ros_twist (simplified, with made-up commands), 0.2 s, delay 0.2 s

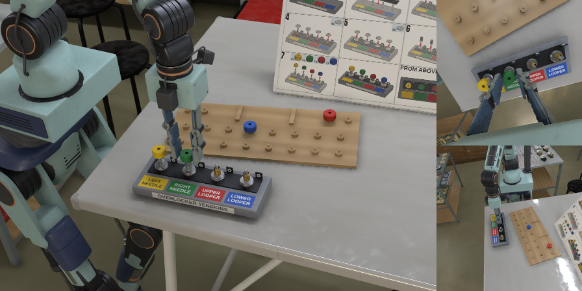R 449 -98 88, 0 0 -100, 100 6 0, 33. Base. Camera 1003 -885 870, -40 66 -63, 88 46 -8

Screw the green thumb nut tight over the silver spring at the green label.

twist: {linear: {x: 0.002, y: 0.001, z: 0.001}, angular: {x: 0.00, y: -0.01, z: 1.96}}
gripper: {position: 0.033}
cmd_vel: {linear: {x: 0.000, y: 0.000}, angular: {z: 0.00}}
